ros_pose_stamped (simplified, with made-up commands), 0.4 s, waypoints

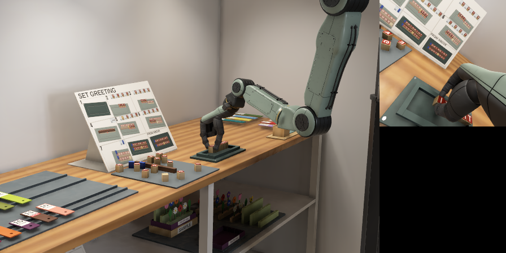R 442 -413 890, 0 0 -100, 78 -62 0, 8, tips 19 37 149, 21 75 150, 8 53 78, -13 51 69. Base. Camera 586 1801 1419, -3 -98 -20, -100 2 1
pose: {position: {x: 0.4416, y: -0.4134, z: 0.8902}, orientation: {x: 0.901, y: 0.434, z: -0.001, w: 0.000}}
gripper: {position: 0.0078}
thumb: {thumb_x: 0.0194, thumb_y: 0.0371, thumb_z: 0.1489}
index: {index_x: 0.0212, index_y: 0.0746, index_z: 0.1501}
middle: {middle_x: 0.0084, middle_y: 0.0534, middle_z: 0.0778}
ring: {ring_x: -0.0134, ring_y: 0.0506, ring_z: 0.0691}
base: {forward: 0.0000, left: 0.0000, turn_left: 0.000}

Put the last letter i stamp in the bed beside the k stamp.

pose: {position: {x: 0.4417, y: -0.4137, z: 0.8904}, orientation: {x: 0.901, y: 0.434, z: -0.001, w: 0.001}}
gripper: {position: 0.0126}
thumb: {thumb_x: 0.0194, thumb_y: 0.0338, thumb_z: 0.1489}
index: {index_x: 0.0212, index_y: 0.0778, index_z: 0.1501}
middle: {middle_x: 0.0084, middle_y: 0.0534, middle_z: 0.0777}
ring: {ring_x: -0.0134, ring_y: 0.0507, ring_z: 0.0690}
base: {forward: 0.0001, left: 0.0000, turn_left: -0.001}
